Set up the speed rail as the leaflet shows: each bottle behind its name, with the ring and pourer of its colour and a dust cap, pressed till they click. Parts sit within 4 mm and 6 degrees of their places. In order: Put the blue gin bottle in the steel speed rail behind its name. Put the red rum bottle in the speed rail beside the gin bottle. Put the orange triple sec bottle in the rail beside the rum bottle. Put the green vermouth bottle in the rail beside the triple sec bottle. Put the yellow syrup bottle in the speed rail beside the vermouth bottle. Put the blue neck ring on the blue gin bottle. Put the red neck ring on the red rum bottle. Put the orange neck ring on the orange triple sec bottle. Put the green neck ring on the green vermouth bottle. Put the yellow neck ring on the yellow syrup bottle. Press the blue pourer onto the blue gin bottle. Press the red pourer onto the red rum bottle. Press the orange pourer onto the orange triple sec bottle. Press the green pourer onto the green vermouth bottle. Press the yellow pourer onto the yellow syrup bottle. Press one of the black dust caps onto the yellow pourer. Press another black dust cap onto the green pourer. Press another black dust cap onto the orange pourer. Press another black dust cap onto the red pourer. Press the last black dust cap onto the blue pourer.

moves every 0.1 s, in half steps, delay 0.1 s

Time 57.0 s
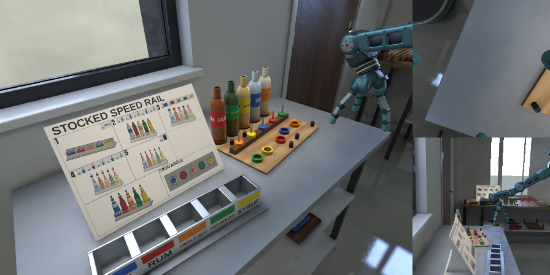C531 R623596425500600500443500582148t500416653i573542653m427542653e642513386

hold
R502500504502504498500t500506500i495497500m505497500
R507502510508510495500t500512500i490494500m510494500
R511502517513518491500t500511500i490494500m510494500
R516502521517524487500t500509500i491495500m509495500
R516498527519528485500t500506500i491495500m509495500
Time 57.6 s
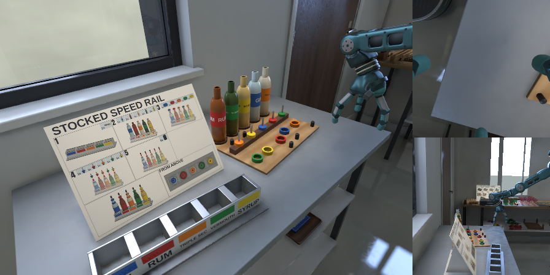C531 R625596429506599508452496588125t500429653i561535653m439535653e642514386

R518500525519530485500t500505500i491495500m509495500
R513500519515522489500t500505500i491495500m509495500
R509500507508510495500t500507500i491495500m509495500
R502500502t500508500i490494500m510494500
Rt500508500i490494500m510494500
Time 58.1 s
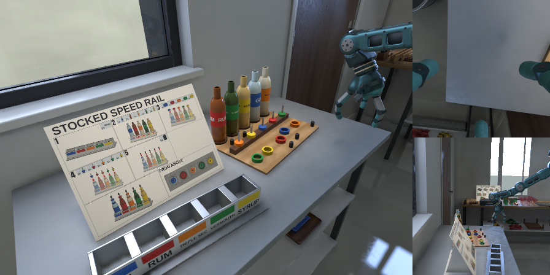C531 R628596432516597516466490593097t500439653i547527653m453527653e642513386

R498498500500500500500t500508500i490494500m510494500
R500500500t500508500i490494500m510494500
Rt500508500i489494500m511494500
Rt500510500i489494500m511494500
Rt500512500i495497500m505497500
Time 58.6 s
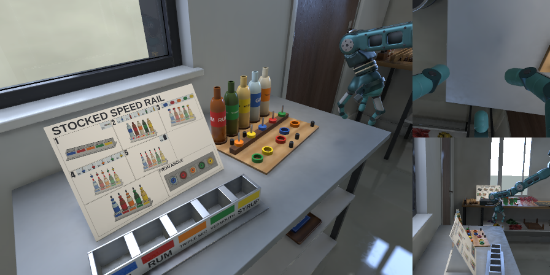C531 R628596433516597516466490593064t500453653i531518653m469518653e642513386

Rt500512500i495497500m505497500
Rt500513500
R500498504504504500500t500507498i489494497m511494497
R501496510508508499500t500502500i499499500m501499500
R501494518512514499500t500502500
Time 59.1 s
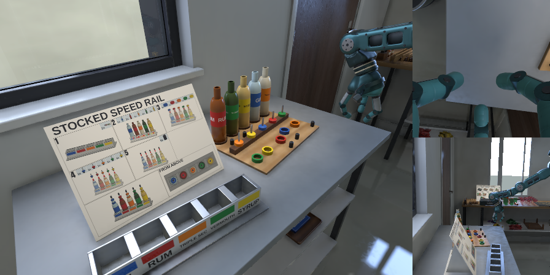C531 R628595434517597518468488594040t500468652i523513652m477513652e642514385

R502488528516522501500
R503484536522530500500
R505480538526536502500
R509474539528542504500
R511468541531548506500
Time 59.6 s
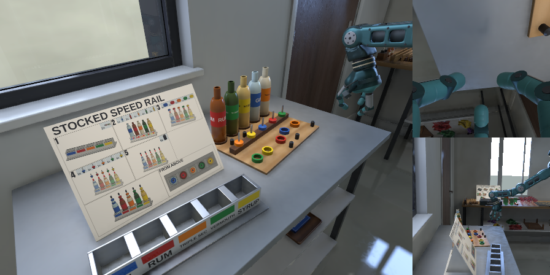C531 R629591443523592531495469595044t500470652i526515653m474515653e645517384

R515462541533554506500
R519456535533558510500
R520452529533564514500
R522448520533568516500
R521446510530570520500
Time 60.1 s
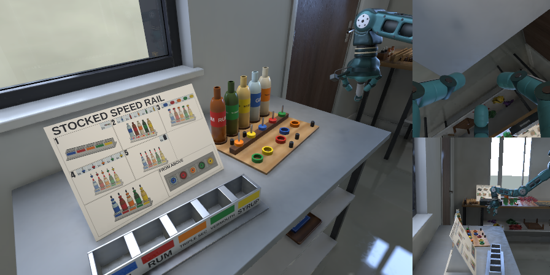C531 R634579452535584541546446571044t500470652i526515653m474515653e650524380

R522446498526572524500
R519444489524572528500
R517444481520572533500
R512446473517570537500
R506448467515566539500
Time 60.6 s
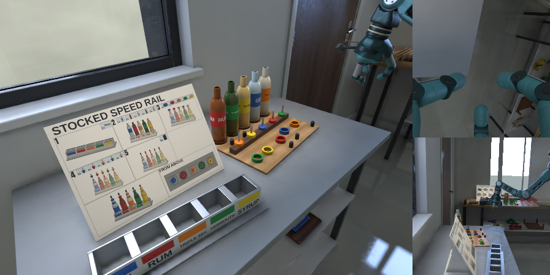C531 R639564448536587534589456516044t500470652i526515653m474515653e656531374

R501450460511562541500
R497450456507556542500
R493452456505550542500
R491452455503546542500
R489456457501540540500
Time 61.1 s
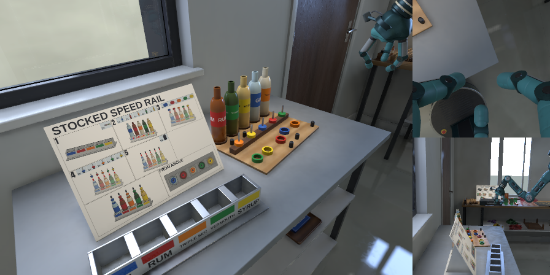C531 R637552437517595527594493468044t500470652i526515653m474515653e661537367

R487460457501534538500
R487464461499528534500
R487466465498522530500
R490472471498516524500
R492478477499512518500
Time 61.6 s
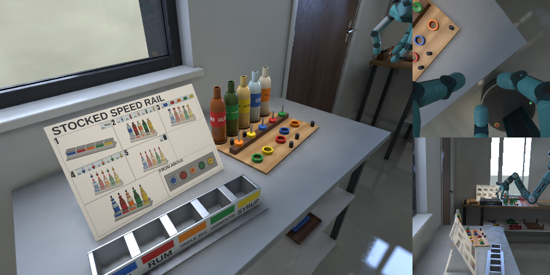C531 R633542427494597525582519447044t500470652i526515653m474515653e664540362

R495484484499508514500
R495492492
R498498496498502502500
hold
R500500500
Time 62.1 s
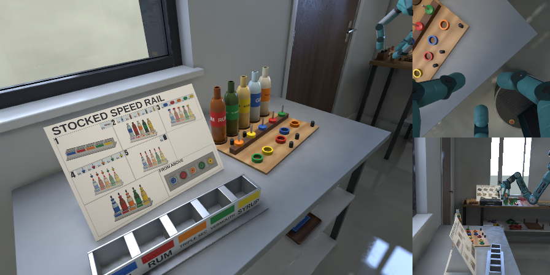C531 R632540425489596525579524443044t500470652i526515653m474515653e664541361

hold
B500500501
B498500510
B494500525
B489500542
R498498496 B486499556
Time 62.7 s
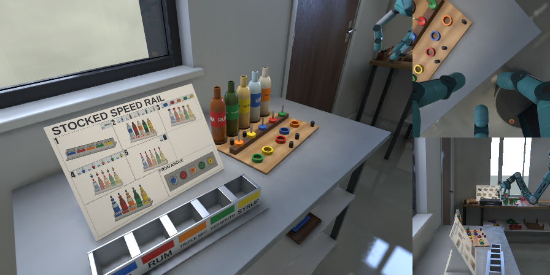C531 R626540420488596524582523448044t500470652i526515653m474515653e662541358

B484499567
B482499572
R500500498 B481499573
B483499570
B485499564
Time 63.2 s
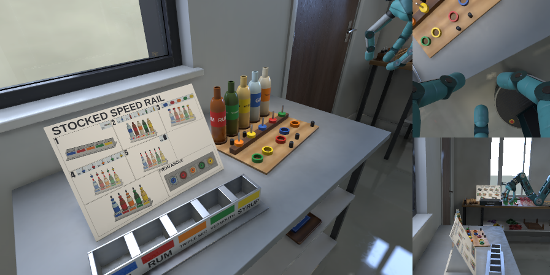C531 R605540391482596520593524472044t500470652i526515653m474515653e656541344

R500500502 B487499551
B490500536
R500500504 B495500518
B503500510
R500502506 B514500517
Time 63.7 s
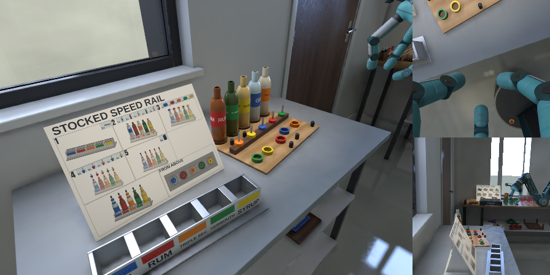C531 R599540381480596519595524481044t500470652i526515653m474515653e654541337

R496504504500500500500 B526501534
B538502551
R488504499 B547502562
B553503568
B554503571
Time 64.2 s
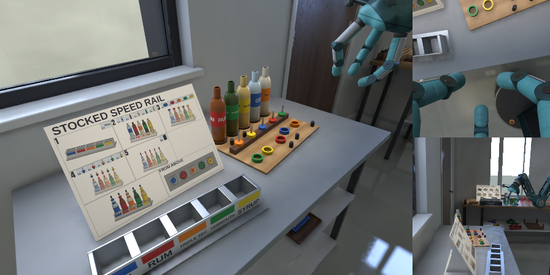C531 R568540371477596515597524498044t500470652i526515653m474515653e630541337

B551503569
B544502560
B535502548
B524501531
B512500512
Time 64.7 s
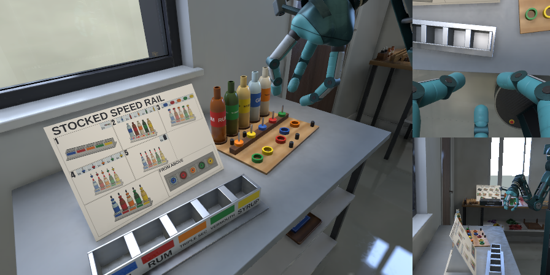C531 R536541352475596510596523517044t500470652i526515653m474515653e605541332

R508496503 B510500492
B520500473
B536499455
R488506505 B548498441
B555497433
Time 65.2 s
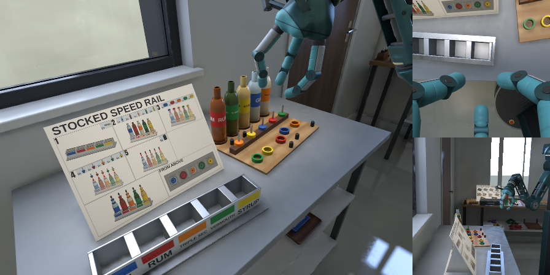C531 R530539368475596513597524507044t500470652i526515653m474515653e594541340

R488508507 B558497432
B555497436
B546498445
R512494497 B534499459
B518499478
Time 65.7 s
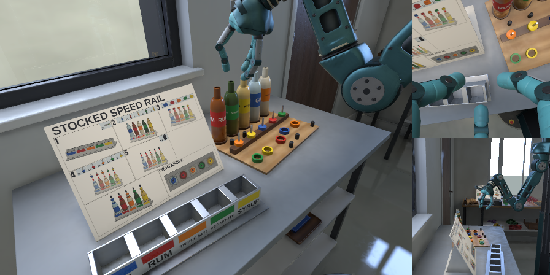C531 R519541401479596517596523487044t500470652i526515653m474515653e577541359

R503496492
R503496492
hold
hold
hold
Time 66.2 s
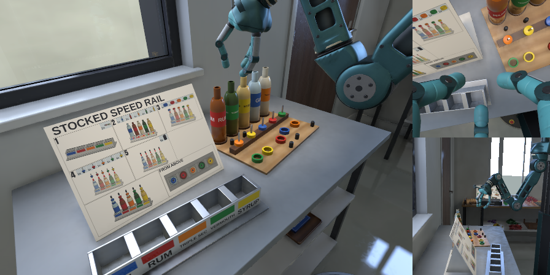C531 R519540402479596518596524486044t500470652i526515653m474515653e576541361

R496504506
R503504518500502500500
R512504533500506500500
R525508564498510500500
R531516592498514498500
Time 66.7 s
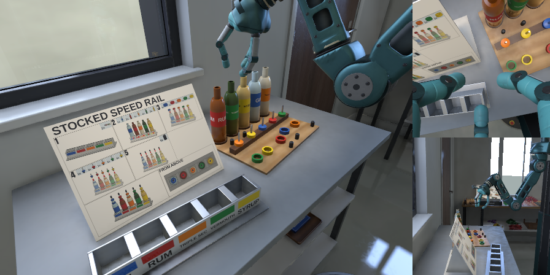C531 R521541409480596518596524482044t500470652i526515653m474515653e577540363

R534520610498516498500
R534520612498518498500
R536518612498518500500
R536518608498518500500
R536518610500518500500
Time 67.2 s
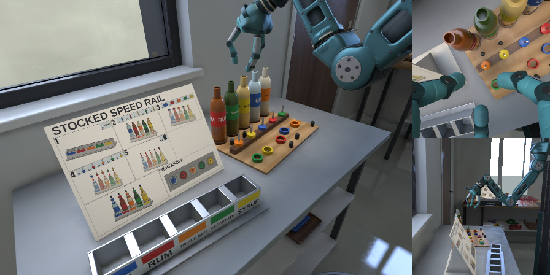C531 R530547438483597517592522467044t500470652i526515653m474515653e580535376

R536518610500518498500
R536518612498518498500
R534520612498516498500
R534520612500516500500
R536518610500518500500
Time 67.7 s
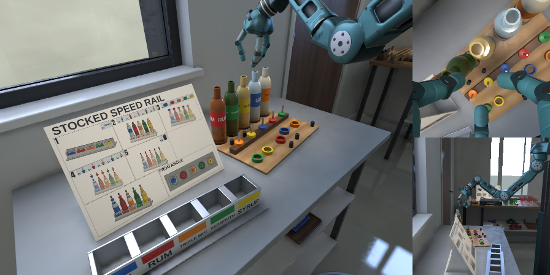C531 R540552466487598517586519453044t500470652i526515653m474515653e583524391

R534520604500518500500
R529526592500516498500
R519534561
R508536529502504500500
R501524508
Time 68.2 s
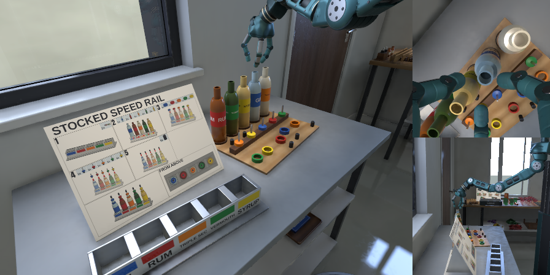C531 R546559486490598516581518444044t500470652i526515653m474515653e584510402

hold
hold
R498510496502500500500t500503500i497498500m503498500
R500524496t500505500i495497500m505497500
R500542496502500500500t500505500
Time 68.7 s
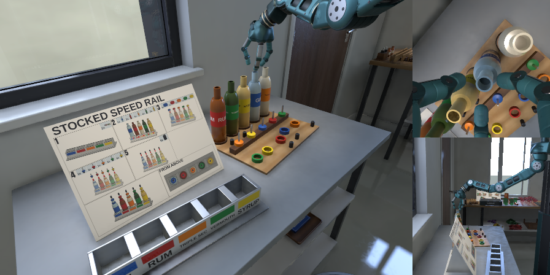C531 R546563485490598518581519444039t500472652i524514653m476514653e584512401

R500550498t500502500i497498499m503498499
R500548498t500506498i491495497m509495497
R500532500t500501500i499499500m501499500
R500516500
Ri503502501
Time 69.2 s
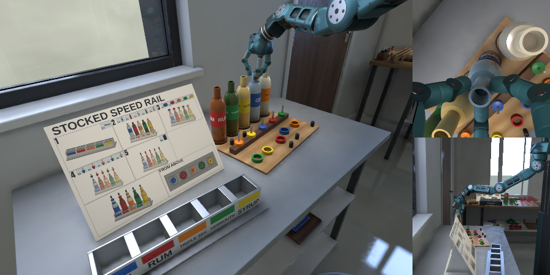C531 R546572485490598519581519444028t500477652i519511652m481511652e584512401

hold
Rt500502500i497499500m502499500
Rt500505500i496497500m505497500
hold
Rt500505500i495497500m505497500
Rt500501499i498499499m501499499
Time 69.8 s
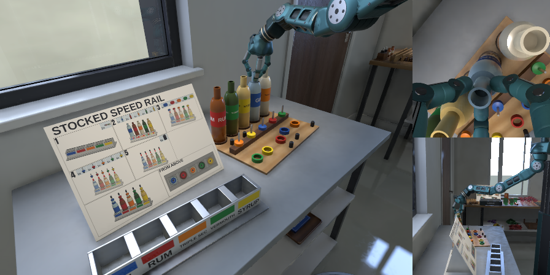C531 R546572485490598519581519444023t500480653i517510653m484509653e584512401

Rt500505498i492495496m508496496
Rt500511495i486492492m514492492
Rt500514493i482490489m518490489
Rm517490490
Ri483490490
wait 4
R500496500
hold
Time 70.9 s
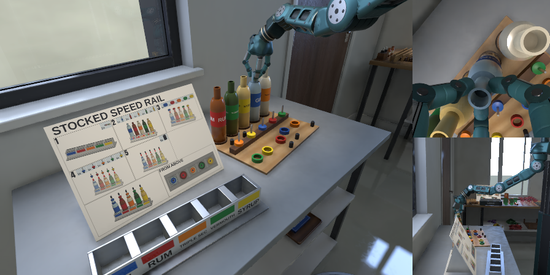C531 R546572485490598518581519444020t500482652i516509652m485509652e584512401

hold
R500486502500500502500
R502474502
R502452502
R504436498
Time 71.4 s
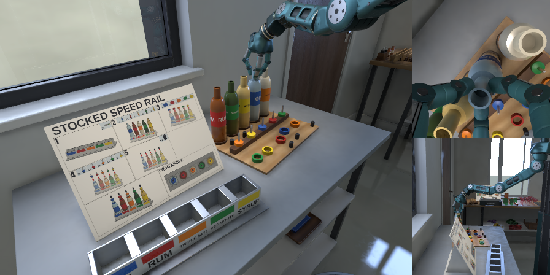C531 R546568485489598518580519444020t500482652i516509652m485509652e585512401

R509416487
R518410473
R533422453500502500500
R545446434498504500500
R554470416498504498500
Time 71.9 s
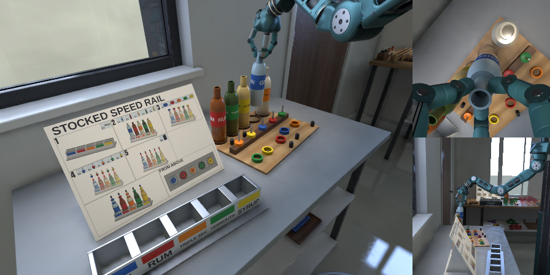C531 R552550477489598519580520443019t500482652i516509652m485509652e588520396

R553484404
R532490395498498498500
R504486391498490498500
R470482396498482498500
R447480402498478498500
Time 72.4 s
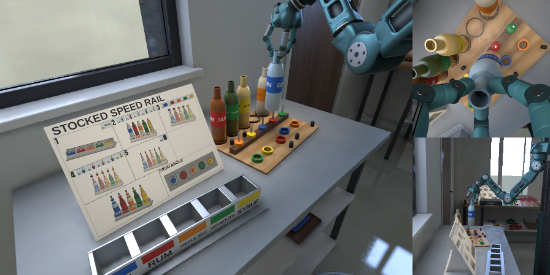C531 R557546451489598518583519447019t500482652i516509652m485509652e591534381

R433478409498476498500
R427478413496474498500
R427478413496474498500
R427476413498476500500
R427476413500476500500
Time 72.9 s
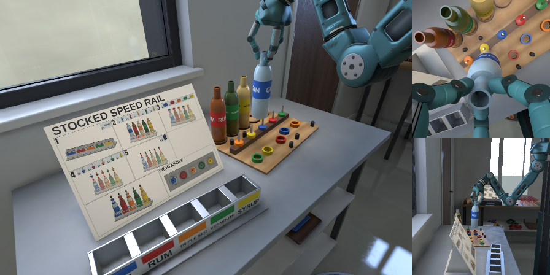C531 R539541429487598514592517466019t500482652i516509652m485509652e583536374

R430476415498476500500
R430476415498476500500
R428474415498476500500
R427474413498476500500
R429476413498476500500
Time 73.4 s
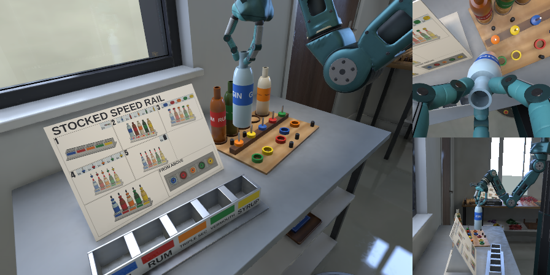C531 R520535406485598511598516486019t500482652i516509652m485509652e571535369

R429480413500476500500
R427482413500476498500
R427486413498476498500
R427488413498476500500
R429492413498478502500
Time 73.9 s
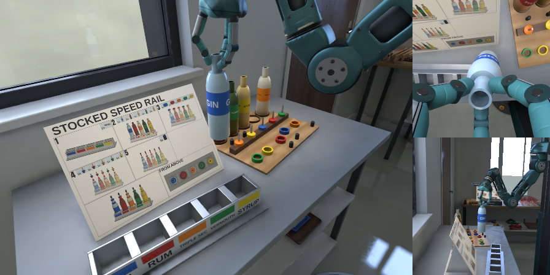C531 R501532384485599507599515507019t500482652i516509652m485509652e559532361

R429496413500480500500
R429500413500486500500
R427502413500488500500
R429506413498490500500
R430510415498490500500
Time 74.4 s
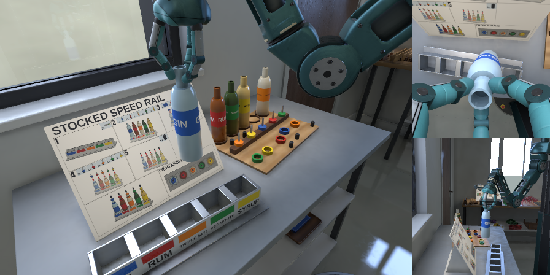C531 R482533361485599504597514520019t500482651i516509652m485509652e549529349

R429514413500490502500
R432518415500492502500
R432518415498492502500
R430520415498490500500
R430518415500490500500
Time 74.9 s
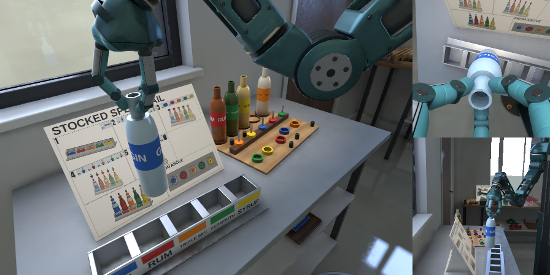C531 R464539339486599502595513528019t500482651i516509652m485509652e542524338

R432520417500490502500
R436518423500492502500
R445516434500494502500
R458520451498494502500
R476528470
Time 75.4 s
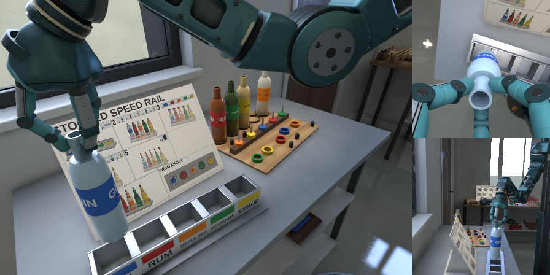C531 R448545320486599502593512535019t500482651i516509652m485509652e534515329

R489532489
R498532500
R500524504
R500514502
R502504500
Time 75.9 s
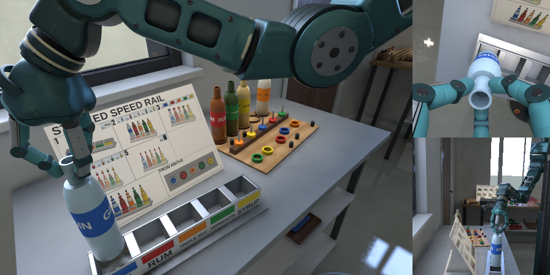C531 R447553319486599501593513535019t500482651i516509652m485509652e535516328

R502500500
hold
hold
hold
hold
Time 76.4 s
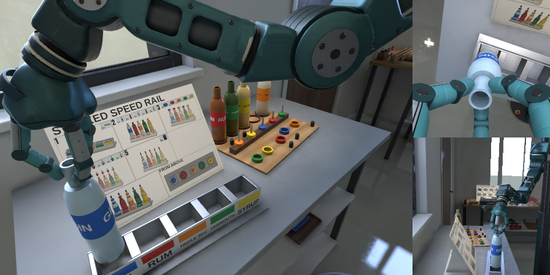C531 R447554319485599501593513535019t500482651i516509652m485509652e535516328

hold
R504496502
hold
hold
hold
